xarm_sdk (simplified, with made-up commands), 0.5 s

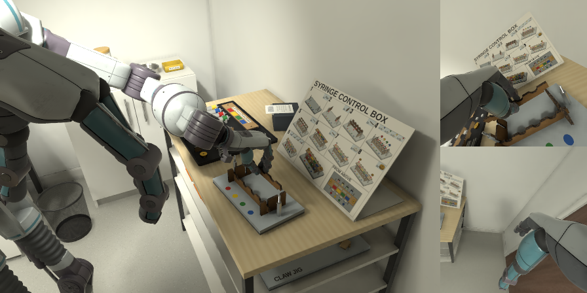R 591 -364 534, 0 0 -100, 100 0 0, 119, tips 21 -14 152, 30 130 154, 6 130 155. L 727 243 110, 17 19 -97, -78 -58 -25, 2, tips 21 -47 153, 34 -69 155, 9 -69 154. Base. Camera 769 -581 729, -16 82 -54, 99 15 -7
right.set_servo_cartesian([590.8, -363.8, 533.9, 180.0, -0.1, 90.1])
right.set_gripper_position(850)
right.move_thumb(21.3, -13.6, 151.9)
right.move_index(30.0, 129.6, 153.6)
right.move_middle(5.7, 130.2, 154.5)
left.set_servo_cartesian([727.3, 243.0, 109.9, -165.8, 2.7, -52.4])
left.set_gripper_position(12)
left.move_thumb(20.8, -46.7, 153.1)
left.move_index(33.8, -68.7, 154.7)
left.move_middle(8.8, -68.8, 154.5)
base.move(0.0, 0.0, 0.0)

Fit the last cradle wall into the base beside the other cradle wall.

right.set_servo_cartesian([590.8, -363.9, 534.0, 180.0, -0.1, 90.1])
left.set_servo_cartesian([727.5, 243.6, 97.1, -163.4, 4.3, -52.3])
left.set_gripper_position(0)
left.move_thumb(21.2, -54.9, 150.8)
left.move_index(32.8, -64.4, 153.1)
left.move_middle(9.2, -64.9, 153.2)
